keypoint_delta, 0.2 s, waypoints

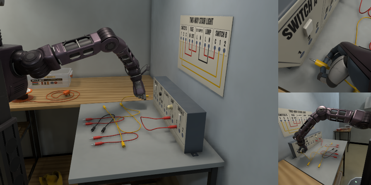R 33 453 1236, 25 82 51, 13 50 -86, 2, tips 15 28 90, 16 47 92, 5 38 53, -8 35 47, -18 35 42. Base. Camera 1309, 0 32 95, 100 0 0

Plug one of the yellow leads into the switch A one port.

R500500500501502496499498504t502516491i503485490m500500500r500499501l500500500 B500500500
